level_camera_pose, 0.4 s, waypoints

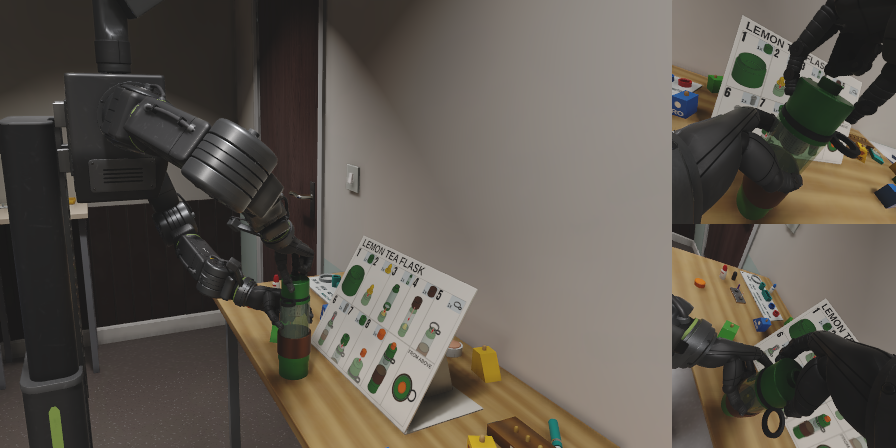R -87 384 1050, -1 100 2, 57 -1 82, 41, tips -13 13 99, 23 62 105, 10 71 105, -9 36 47, -18 35 43. L -79 464 1044, 54 41 -73, -80 -1 -60, 54, tips 9 -7 103, 21 -73 106, 7 -74 107, -8 -37 49, -18 -35 43. Base. Camera 586, 0 24 97, 100 -2 0
R478596513499600502557499582041t500500500i500500500m500500500r500500500l500500500 L480616511554541427420499440054t500500500i500500500m500500500r500500500l500500500 B500500500

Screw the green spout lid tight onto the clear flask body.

R480596512500600500553500585027t539528497i493491498m492480495r500499500 L480616512559540430424500435039t506470495i497516498m497517495r500502498
